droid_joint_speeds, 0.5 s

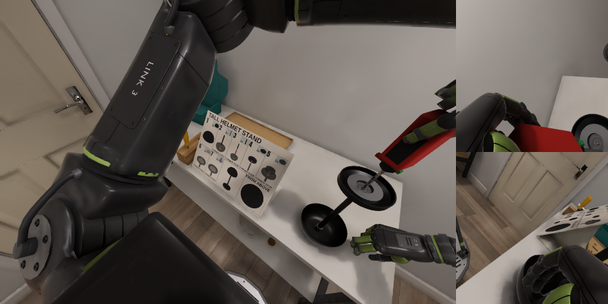R joints 39 46 -43 86 102 -84 -81, 424 -208 115, -4 15 -99, -24 96 15, 29, tips 15 25 124, 24 69 126, 7 69 125, -10 40 66, -21 39 59. L joints 128 4 -91 88 88 -80 45, 454 -92 497, 21 25 -95, -81 59 -2, 36, tips 15 -19 125, 24 -70 126, 5 -70 125, -10 -43 56, -22 -42 50. Torso joints 463. Base. Head 37 46. Camera 89 47 673, 55 41 -73, 60 -80 0

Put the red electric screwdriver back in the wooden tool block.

[-0.43, 0.55, 0.19, 0.29, 0.51, -0.11, -0.45, 0.69, 0.000, 0.000, 0.000, 0.000, 0.000, 0.000, 0.000, 0.000, 0.000, 0.000, 0.000, 0.000, 0.000, 0.000, 0.000, 0.11, 0.26, 0.05, 0.05, 0.12, -0.11, -0.15, 0.78, 0.000, 0.000, 0.000, 0.000, 0.000, 0.000, 0.000, 0.000, 0.000, 0.000, 0.000, 0.000, 0.000, 0.000, 0.000, -0.001, 0.000, 0.000, 0.000, 0.00, 0.00]
